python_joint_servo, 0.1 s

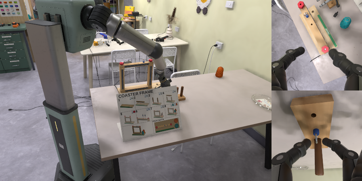R joints 46 45 -84 61 -29 -35 42, 598 -470 810, 37 -33 -87, 66 75 0, 21, tips 0 -20 145, 23 101 131, 0 19 147, -23 102 129. L joints 126 15 -119 125 -40 -8 -148, 469 -65 1222, 34 -38 -86, -93 -29 -23, 48, tips 0 33 145, 23 -103 129, 0 -32 147, -23 -103 129. Torso joints 929. Base. Camera -698 -935 1594, 74 46 -49, 53 -85 1
right.servo_j([0.806, 0.786, -1.472, 1.063, -0.510, -0.610, 0.726])
right.gripper.move(0.021)
right.move_thumb(0.000, -0.020, 0.145)
right.move_index(0.023, 0.101, 0.131)
right.move_middle(0.000, 0.019, 0.147)
right.move_ring(-0.023, 0.102, 0.129)
left.servo_j([2.202, 0.260, -2.076, 2.173, -0.689, -0.135, -2.582])
left.gripper.move(0.048)
left.move_thumb(0.000, 0.033, 0.145)
left.move_index(0.023, -0.103, 0.129)
left.move_middle(0.000, -0.032, 0.147)
left.move_ring(-0.023, -0.103, 0.129)
torso.move(0.929)
base.move(0.000, 0.000, 0.000)

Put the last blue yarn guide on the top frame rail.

right.servo_j([0.799, 0.749, -1.478, 0.982, -0.479, -0.573, 0.697])
right.move_index(0.023, 0.104, 0.128)
right.move_ring(-0.023, 0.103, 0.129)
left.servo_j([2.202, 0.260, -2.075, 2.175, -0.690, -0.136, -2.581])
left.move_thumb(0.000, 0.034, 0.145)
left.move_index(0.023, -0.102, 0.130)
